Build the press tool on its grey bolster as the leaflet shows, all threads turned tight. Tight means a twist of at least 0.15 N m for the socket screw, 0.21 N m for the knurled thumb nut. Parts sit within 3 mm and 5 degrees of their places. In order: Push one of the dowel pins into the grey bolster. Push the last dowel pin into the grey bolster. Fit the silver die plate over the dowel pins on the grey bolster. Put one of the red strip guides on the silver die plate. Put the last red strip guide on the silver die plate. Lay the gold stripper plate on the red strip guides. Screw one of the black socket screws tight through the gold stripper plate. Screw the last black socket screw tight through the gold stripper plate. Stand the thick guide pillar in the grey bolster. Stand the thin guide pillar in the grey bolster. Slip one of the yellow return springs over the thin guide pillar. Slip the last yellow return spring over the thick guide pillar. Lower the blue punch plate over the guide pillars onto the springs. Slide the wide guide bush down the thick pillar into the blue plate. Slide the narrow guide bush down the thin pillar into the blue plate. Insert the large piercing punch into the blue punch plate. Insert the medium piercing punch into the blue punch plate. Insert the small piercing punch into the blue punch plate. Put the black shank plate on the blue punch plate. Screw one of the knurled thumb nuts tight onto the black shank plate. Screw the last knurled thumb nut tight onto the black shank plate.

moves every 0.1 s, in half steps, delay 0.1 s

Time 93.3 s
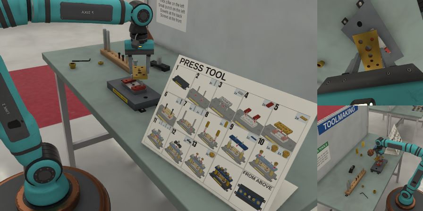C529 R485613521501600500402501479056

R470510504499436502500
R482512501500462500500
R491512500
R496508500
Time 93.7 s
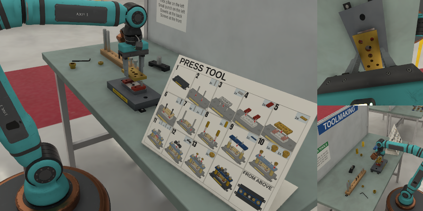C529 R480615522500600500416500446056

hold
R498498499
hold
hold
hold
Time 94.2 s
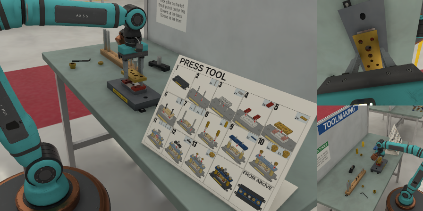C529 R480617522500600500417500445056

hold
hold
R499496497
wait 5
R498498499
R498502499
R498504499
R498506499
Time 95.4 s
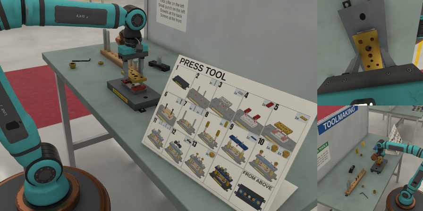C529 R480617522500600500417500445056

R498506499
R498508499
R498510499
R498510499
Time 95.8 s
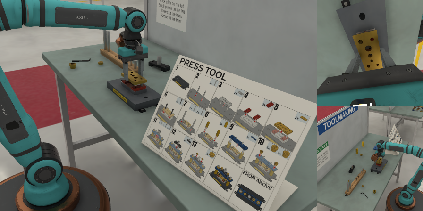C529 R480619522500600500417500445056

R498510499
R498510499
R498510499
R498508499
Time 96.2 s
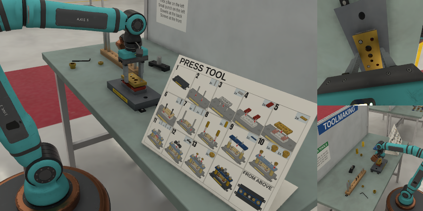C529 R480622522500600500417500445056

R498508499
hold
hold
hold
